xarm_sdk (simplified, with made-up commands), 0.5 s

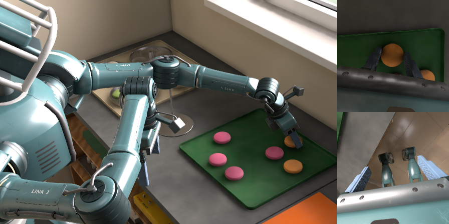R 353 0 994, 0 0 -100, 0 -100 0, 110. L 691 398 793, 38 17 -91, 43 -90 1, 52. Base. Camera 668 -983 1824, -21 81 -55, 98 19 -9
right.set_servo_cartesian([352.8, -0.5, 994.0, -180.0, 0.0, 0.0])
right.set_gripper_position(850)
left.set_servo_cartesian([691.4, 398.4, 793.3, 179.2, -24.6, 26.1])
left.set_gripper_position(405)
base.move(0.0, 0.0, 0.0)

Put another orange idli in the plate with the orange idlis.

right.set_servo_cartesian([352.6, -0.5, 994.1, -180.0, 0.0, 0.0])
left.set_servo_cartesian([635.2, 460.6, 831.7, 179.3, -24.8, 32.5])
left.set_gripper_position(393)
base.move(0.0, 0.1, 0.0)
